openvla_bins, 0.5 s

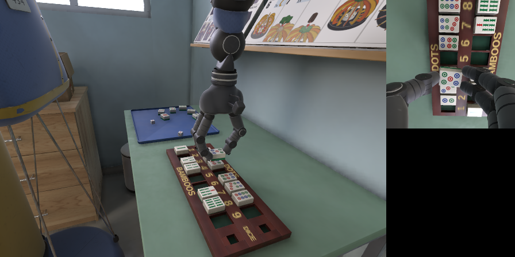R 66 56 534, -3 91 41, -95 9 -28, 36, tips 0 -30 177, 15 29 178, -15 28 178. Camera 1141, 3 -92 -40

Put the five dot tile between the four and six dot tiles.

136 155 123 127 121 125 36 128 128 128 128 128 128 128 128 128
